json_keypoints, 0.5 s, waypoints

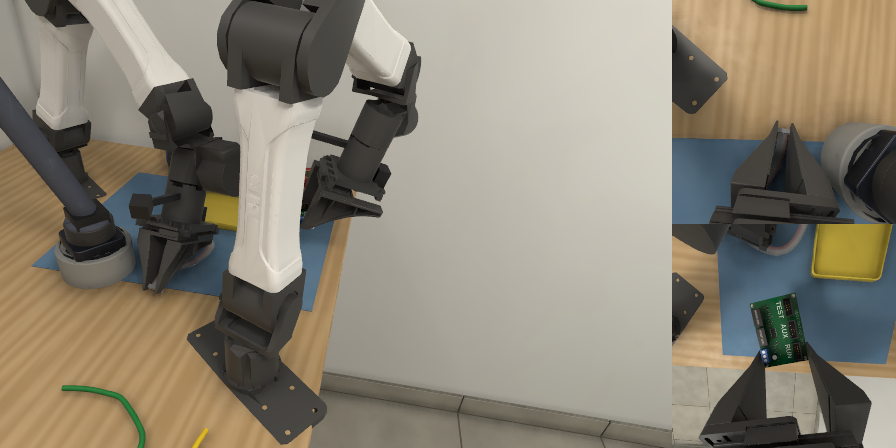R 258 -166 85, -21 21 -96, 62 78 3, 54. L 34 -104 18, -41 -25 -88, -50 86 0, 16. Camera -154 -595 450, 63 56 -54, 70 -70 10
{"right": {"points": [283.0, -191.1, 199.8, 234.5, -195.5, 84.0, 280.5, -137.4, 86.3]}, "left": {"points": [84.0, -74.7, 123.2, 25.2, -88.6, 18.0, 43.3, -119.7, 18.1]}}

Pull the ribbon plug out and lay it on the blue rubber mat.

{"right": {"points": [282.8, -191.1, 199.8, 235.9, -193.6, 84.0, 279.0, -139.3, 86.2]}, "left": {"points": [83.8, -79.2, 122.8, 20.5, -86.5, 17.6, 47.4, -133.2, 18.5]}}
